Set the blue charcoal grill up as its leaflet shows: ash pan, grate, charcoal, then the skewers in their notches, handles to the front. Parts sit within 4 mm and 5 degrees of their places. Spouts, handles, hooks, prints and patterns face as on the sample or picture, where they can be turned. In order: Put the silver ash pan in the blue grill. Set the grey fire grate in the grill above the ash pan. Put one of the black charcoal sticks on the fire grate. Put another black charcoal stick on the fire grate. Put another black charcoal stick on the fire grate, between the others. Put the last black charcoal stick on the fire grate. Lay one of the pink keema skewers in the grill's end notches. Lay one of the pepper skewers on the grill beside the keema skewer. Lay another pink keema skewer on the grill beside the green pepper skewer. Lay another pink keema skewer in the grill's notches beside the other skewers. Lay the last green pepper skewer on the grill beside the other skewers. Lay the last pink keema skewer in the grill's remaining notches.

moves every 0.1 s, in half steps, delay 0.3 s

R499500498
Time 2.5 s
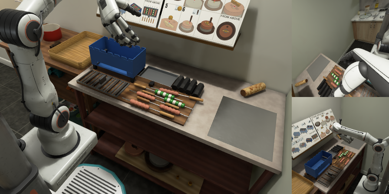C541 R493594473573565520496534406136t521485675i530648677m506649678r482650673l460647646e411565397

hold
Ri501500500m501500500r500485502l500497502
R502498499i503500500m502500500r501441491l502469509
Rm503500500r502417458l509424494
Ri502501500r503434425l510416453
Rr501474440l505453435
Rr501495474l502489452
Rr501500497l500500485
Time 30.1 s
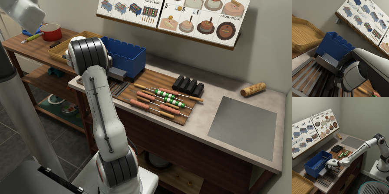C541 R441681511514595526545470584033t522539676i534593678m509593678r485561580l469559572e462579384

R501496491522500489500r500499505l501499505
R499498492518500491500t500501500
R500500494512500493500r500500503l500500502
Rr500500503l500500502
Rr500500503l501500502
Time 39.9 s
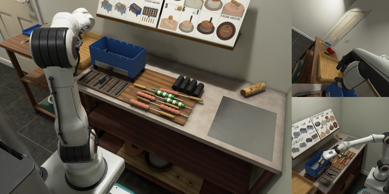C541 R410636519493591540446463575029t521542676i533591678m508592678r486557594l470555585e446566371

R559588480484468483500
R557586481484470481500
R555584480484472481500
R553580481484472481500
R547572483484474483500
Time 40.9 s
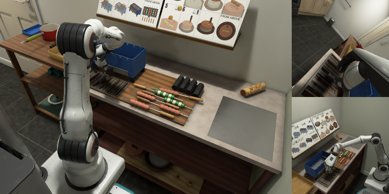C541 R437678509505598517409498541029t521542676i533591678m508592678r486557594l470555585e452573395

hold
hold
R499512498
R500530500501498502500
R503540501
R503538501
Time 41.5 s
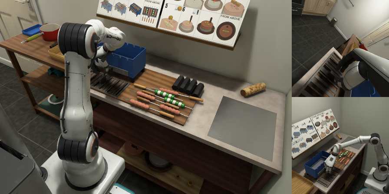C541 R438680508507599515408500540029t521542676i533591678m508592678r486557594l470555585e452573397

R502532499502500499500
R502526499
R501514497
hold
hold
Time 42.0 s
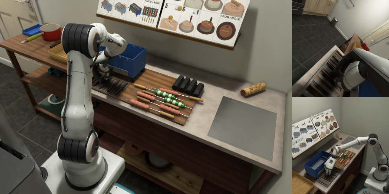C541 R438690509506599516408500539029t521542676i533591678m508592678r486557594l470555585e453576401

hold
hold
Rt500505500i500495500m500496500
hold
Rt500504500i500495500m500495500
Rt500504500i500495500m500495500
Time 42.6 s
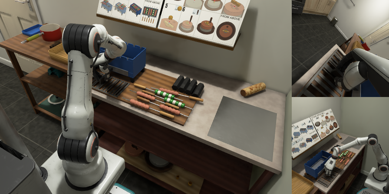C541 R438692509507598516408500539028t521542676i533591678m508592678r486557594l470555585e453576402

Rt500504500i500495500m500495500
Rt500504500i500499500m500495500
Rt500504500m500495500
Rt500504500m500495500
Rt500504499i500495499m500498499
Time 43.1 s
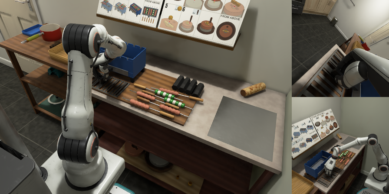C541 R438692509507598516408500539013t521549676i534584679m508583678r486557594l470555585e453576402

Rt502516495i499489497m500493496r499501497l500501497
Rt503527489i497485494m499487493r500500496l501500496
Rt503530488i497484494m499486493r500500496l501501496
R498490490t503530488i497483494m499485493r500500496l501501496
R490474476r500500496l501501496
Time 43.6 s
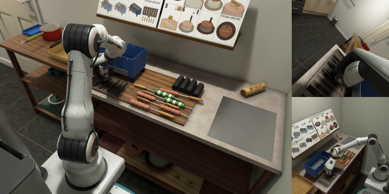C541 R438692509507598516408500539008t522552676i534582678m509581678r486557592l470556583e453576402

R483456464504500499500r500501496l500501497
R477438453507500495500r500501496l500501497
R483420464509500494500
R495402487508500493500r499501496l500501497
R507390506508500493500
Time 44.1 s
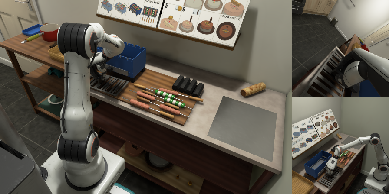C541 R436686504508598518408500539007t521553676i534581678m509580678r486557585l470557577e452573396

R510384513508500493500
R512392513506500493500r500502498l500501498
R510398509507500495500
R507416506507500495500
R505436502t504531487r499502499
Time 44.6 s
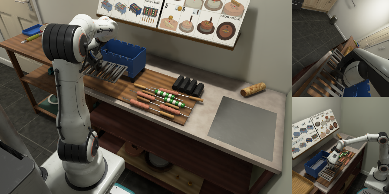C541 R436659504514596526408503539007t521553676i534581678m509580678r486558581l469559573e449567380

R502462499501500497500
hold
R501494497
hold
hold
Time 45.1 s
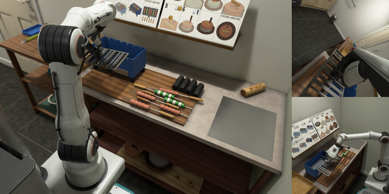C541 R437643505517594529408505539006t521553676i534581678m509581678r485561579l469560572e448566376

hold
hold
hold
R503496497
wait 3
R511494517503500501500
R525492540503502501500
R539488564t505530488m499484492
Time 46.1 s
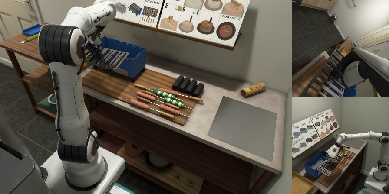C541 R437643505517594529408505539006t521553676i534581678m509581678r485561579l469560572e448566376

R549482579501502502500
R553480589503502503500
R555480592505504502500
R550488587
R544496577504502500500
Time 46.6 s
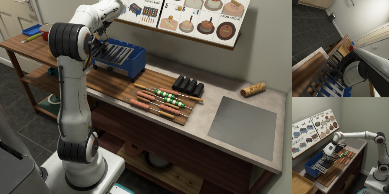C541 R445641518517594529408504540007t521553676i534581678m509580678r485561579l469560572e451570389

R533502560505502502500
R522502539
R512498519
hold
hold
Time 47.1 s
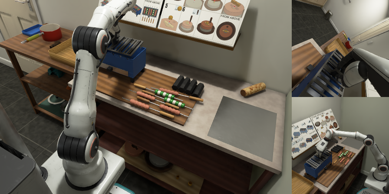C541 R457640541515594530409501542007t521553676i534581678m509580678r485561579l469560572e458582411

hold
hold
hold
R501506497501502497500
R501514497
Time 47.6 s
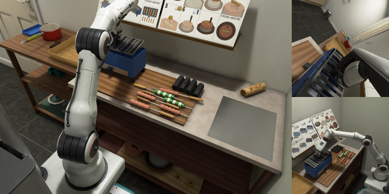C541 R459640544515594531409500542007t521553676i534581678m509580678r485561579l469560572e459584413

R499518496
R497512499502500499500
R495512498
R495510498
R498514494
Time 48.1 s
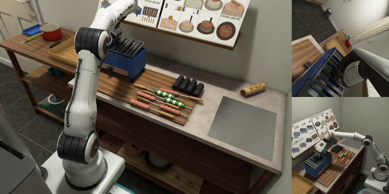C541 R458644544517593531410502543007t521553676i534581678m509580678r485561579l469560572e458584412

R499514492
R501518491
R501522493
R503528497498500501500
R504532499495500504500
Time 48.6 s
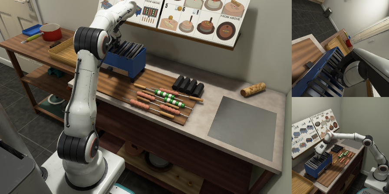C541 R457649543517593532410502543007t521553676i534581678m509581678r485561579l469560572e458583412

R505534502492500507500
R506536504490500508500
R507540506490500508500
R506538504490500508500
R505532502492500507500
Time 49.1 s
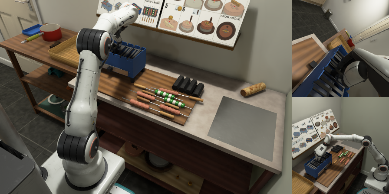C541 R458658544513595528410500543007t521553676i534581678m509580678r485561579l469560572e459585415

R505526502494500507500
R504520500495500504500
R504516499497500503500
R501506497
R501498497500500500500
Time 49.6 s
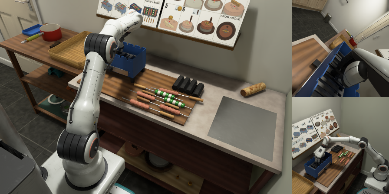C541 R459669545507598520410498543007t521553676i534581678m509580678r485561579l469560572e462593422

hold
hold
R501498497500500500500t504523492i497488496m499488494
Rt501508498i499496499m500496498
Rt500499500i500501500m500501500
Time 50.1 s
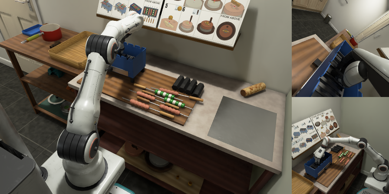C541 R459670545506598519410497543007t521553676i534581678m509580678r485561579l469560572e463595424

Rt500499500i500501500m500501500
Rt500499500i500502500m500502500
Rt500499500i500502500m500502500
Rt500495499i500505499m500505499r500499502l500499502
Rt500494500m500506500
Rm500504500r500497508l501497507
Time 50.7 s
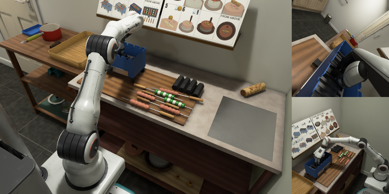C541 R459670545506598519410497543012t521550677i534584679m509583678r485561579l469560572e463595424

Rr500498506l502496506
Rl501498507
R500494496r500498505l501499505
R500490496l500501504
R500478494r500500503l501500503
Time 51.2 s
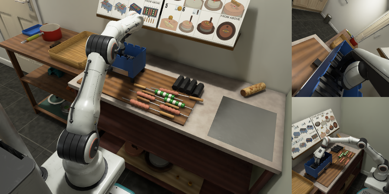C541 R459670545506598519410497543023t521544677i534588678m509589678r486558586l469556578e463595424

R499468492r500501502
R498452490r500501502
R498440490
R500428489r500500501
R500426489
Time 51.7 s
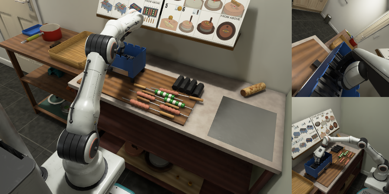C541 R459667544506598519410497543023t521544677i534589678m509589678r486557592l470555585e463594423

R499434492
R500454494
R500478496
R501492497
hold
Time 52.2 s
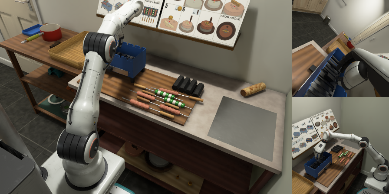C541 R458649542506598519410497543023t521544677i534589678m509589678r486557593l470555585e462591420

hold
hold
Rt500498500i499503501m500499499
Rt500486503i498518504m499490492
Rt500466503i498539504m498474466
Rt500453500i494547499m500474443
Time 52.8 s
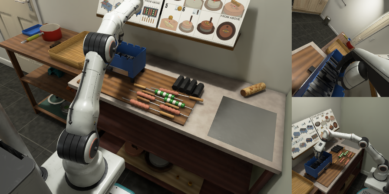C541 R458647542506598519410497543023t521544677i534589678m509589678r486557593l470555585e462592421

Rt501462497i491537495m501490448
Rt501475495i492519495m502499472
Ri494507497m501499490
Rm500500493
hold
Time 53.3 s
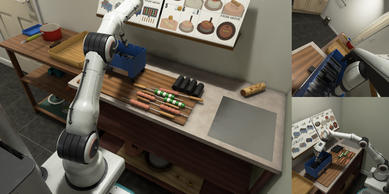C541 R458647542506598519410497543089t521492678i525644678m508561614r486557593l470555585e462592421

hold
hold
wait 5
R521494487504500499500t500506502i500495502
R542490475509500496500t500512501i500487502
R565484463514502492500t500515501i500483502
